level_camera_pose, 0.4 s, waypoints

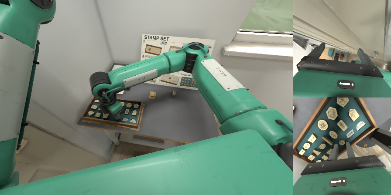R -155 468 254, 0 100 -1, 74 -1 -68, 27. L -328 -237 40, -66 53 -54, 1 72 70, 110. Base. Head -12 52. Camera 530, 0 79 61, 100 0 0
R461617313500600499574499432027 L418441260434553446501572570110 B500500500 E500500

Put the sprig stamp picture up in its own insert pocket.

R496616333500600500585500447027
